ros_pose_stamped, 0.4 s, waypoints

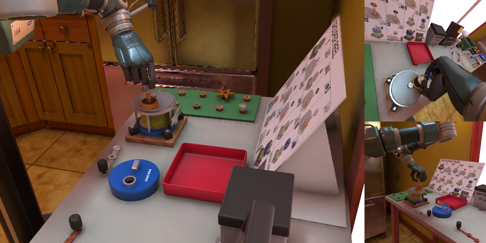R 463 -129 151, 8 4 -100, 54 -84 1, 6, tips 18 32 107, 18 60 108, 6 45 62, -10 42 56, -22 41 51. Base. Camera 640 -951 554, -10 85 -52, 99 8 -6
pose: {position: {x: 0.4625, y: -0.1294, z: 0.1510}, orientation: {x: -0.959, y: -0.281, z: -0.043, w: 0.010}}
gripper: {position: 0.0063}
thumb: {thumb_x: 0.0176, thumb_y: 0.0315, thumb_z: 0.1066}
index: {index_x: 0.0180, index_y: 0.0603, index_z: 0.1083}
middle: {middle_x: 0.0065, middle_y: 0.0455, middle_z: 0.0624}
ring: {ring_x: -0.0099, ring_y: 0.0423, ring_z: 0.0560}
little: {little_x: -0.0218, little_y: 0.0415, little_z: 0.0506}
base: {forward: 0.0000, left: 0.0000, turn_left: 0.000}

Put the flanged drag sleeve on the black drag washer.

pose: {position: {x: 0.4628, y: -0.1295, z: 0.1417}, orientation: {x: -0.959, y: -0.282, z: -0.043, w: 0.010}}
gripper: {position: 0.0000}
thumb: {thumb_x: 0.0179, thumb_y: 0.0367, thumb_z: 0.1033}
index: {index_x: 0.0195, index_y: 0.0518, index_z: 0.1040}
middle: {middle_x: 0.0065, middle_y: 0.0455, middle_z: 0.0623}
ring: {ring_x: -0.0104, ring_y: 0.0418, ring_z: 0.0567}
little: {little_x: -0.0214, little_y: 0.0415, little_z: 0.0505}
